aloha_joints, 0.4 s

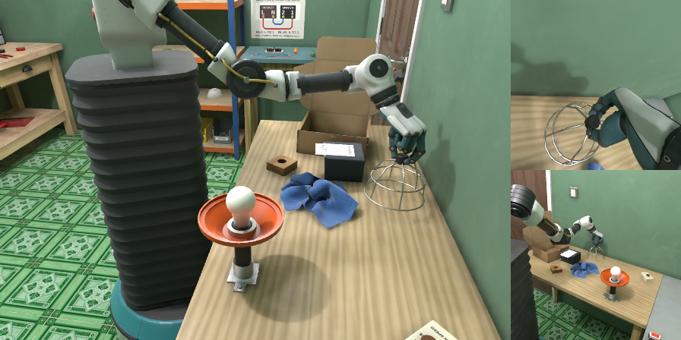R joints 42 16 51 -18 -71 54, 599 -467 146, 0 0 -100, 50 -87 0, 20, tips 14 27 125, 24 62 126, 6 62 125, -10 40 59, -21 40 54. Torso joints 448. Base. Camera 38 -1162 574, 22 84 -49, 97 -26 -1
[0.725, 0.273, 0.895, -0.315, -1.230, 0.950, 0.21, 0.014, 0.027, 0.125, 0.024, 0.062, 0.126, 0.006, 0.062, 0.125, -0.010, 0.040, 0.059, -0.021, 0.040, 0.054, 0.448, 0.000, 0.000, 0.000]

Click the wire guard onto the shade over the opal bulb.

[0.749, 0.292, 1.073, -0.281, -1.423, 0.871, 0.06, 0.016, 0.044, 0.120, 0.023, 0.052, 0.123, 0.006, 0.056, 0.123, -0.010, 0.041, 0.057, -0.021, 0.041, 0.052, 0.448, 0.000, 0.000, 0.000]
